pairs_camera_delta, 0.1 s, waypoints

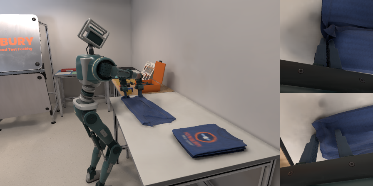R 1 31 1902, 3 98 21, 37 18 -91, 35. L -143 42 1836, 12 92 37, 30 32 -90, 4. Base. Camera 581, -1 -96 -28

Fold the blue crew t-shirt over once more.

R: position x=+0 y=+1 z=+0 rotation rx=+0.7 ry=+0.0 rz=-0.2 grip=-1 | L: position x=+0 y=+1 z=+0 rotation rx=+0.6 ry=-0.1 rz=+0.2 grip=-4 | base forward=+0 left=+0 turn_left=+0.0
